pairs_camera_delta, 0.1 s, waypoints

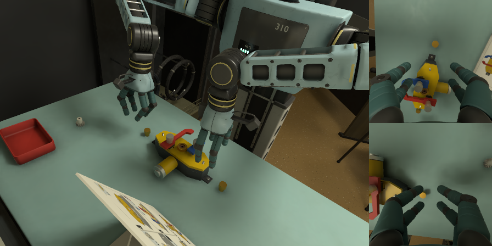R -147 -34 701, -18 84 52, -85 -40 35, 25, tips 19 -21 131, 19 20 131, -19 21 131, -19 -21 131. L 72 67 590, -6 80 60, -46 51 -72, 74, tips 19 45 131, 19 -45 131, -19 -45 131, -19 45 131. Base. Camera 524, 12 -78 -62

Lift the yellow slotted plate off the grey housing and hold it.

R: position x=+0 y=-3 z=-3 rotation rx=+0.6 ry=-4.5 rz=-3.5 thumb thumb_x=+0 thumb_y=+0 thumb_z=-1 index index_x=+0 index_y=+0 index_z=+0 middle middle_x=+0 middle_y=+0 middle_z=+0 ring ring_x=+0 ring_y=+0 ring_z=+0 | L: position x=-21 y=-11 z=+11 rotation rx=+0.3 ry=+3.4 rz=+4.5 grip=+1 thumb thumb_x=+0 thumb_y=+0 thumb_z=+0 index index_x=+0 index_y=+0 index_z=+0 middle middle_x=+0 middle_y=+0 middle_z=+0 ring ring_x=+0 ring_y=+0 ring_z=+0 | base forward=+0 left=+0 turn_left=+0.0
